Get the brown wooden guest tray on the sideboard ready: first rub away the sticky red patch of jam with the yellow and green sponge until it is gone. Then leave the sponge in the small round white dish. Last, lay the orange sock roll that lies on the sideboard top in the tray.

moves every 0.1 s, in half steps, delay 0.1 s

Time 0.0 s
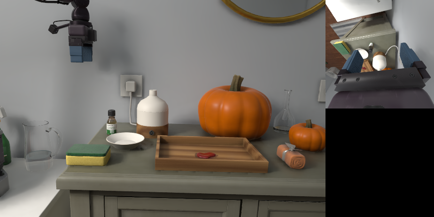C512 R431509477500600500501500600094e367454437

hold
R502502496499506502500
R503506488500516504500
R506510478501526507500
R507514472502534510500
R508518464503544512500
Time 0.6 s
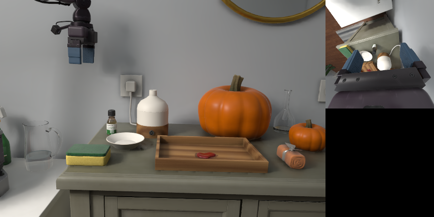C512 R432510474496600501515500599094e368454437

R511522459505554513500
R512522455507558514500
R512522457507558514500
R512522457509558513500
R514522456510558511500
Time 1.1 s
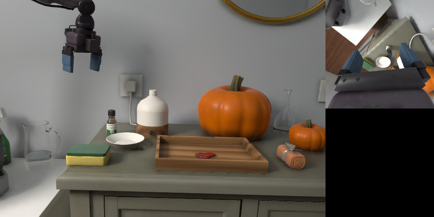C512 R434516463486598511561500580094e370454435

R514522456511558510500
R515522458513558510500
R515522458514558509500
R516522457514558507500
R517522455515558505500
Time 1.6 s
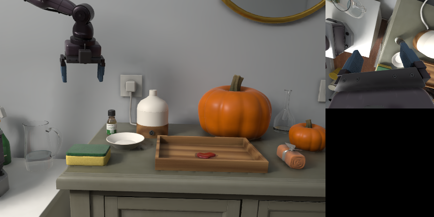C512 R438522451488595530593500537094e372455433

R519522456514558502500
R520522458515558501500
R520522457516558499500
R520520454514558498500
R520520454515558496500
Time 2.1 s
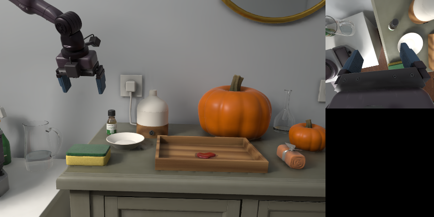C512 R444528440507589545599500483094e372454430

R521520455514558493500
R520522454514558493500
R520522452513558491500
R521522450511558490500
R522520448510558489500
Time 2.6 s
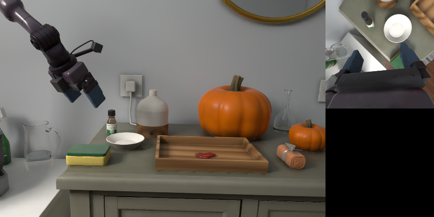C512 R449533427538581544576500435094e371454427

R520520448510558487500
R519520449509558486500
R519522449507558486500
R519522449505556485500
R518522449502554486500
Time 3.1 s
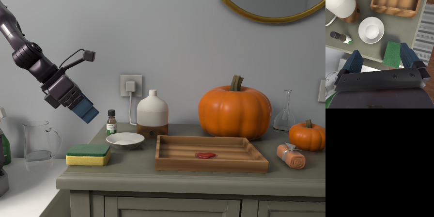C512 R454539414566572522532500405094e371454426

R514528456502548487500
R511540468502536490500
R506544478501524494500
R503538488
R502524496
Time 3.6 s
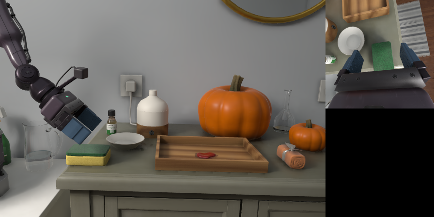C512 R457549405575566500499500400094e379457427

hold
hold
hold
hold
R499514502
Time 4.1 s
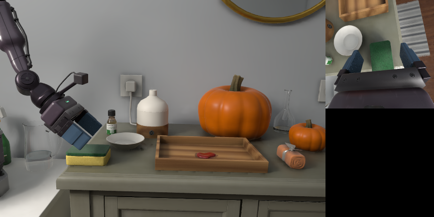C512 R457551404576566499499500400094e382458427

R499528502
R502536501
R502536501
R502528501
R500518500500500500460
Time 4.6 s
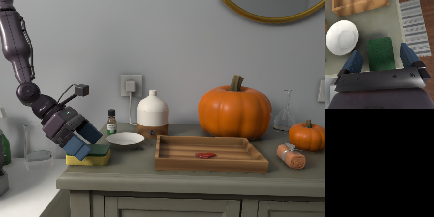C512 R457558405576566499499500400094e389461428

R500510500500500500460
R500504500500500500460
R500502500500500500471
hold
hold
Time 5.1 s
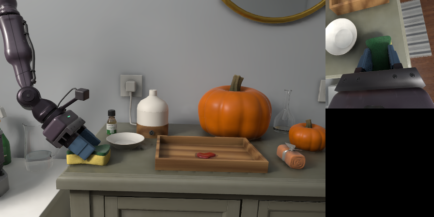C512 R458560405576565499499500400040e392463428

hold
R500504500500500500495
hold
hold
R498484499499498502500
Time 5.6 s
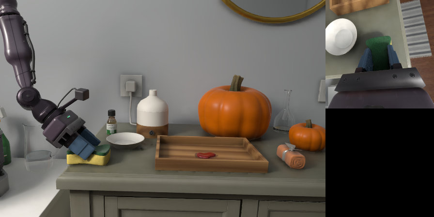C512 R458560405576565499499500400038e392463428

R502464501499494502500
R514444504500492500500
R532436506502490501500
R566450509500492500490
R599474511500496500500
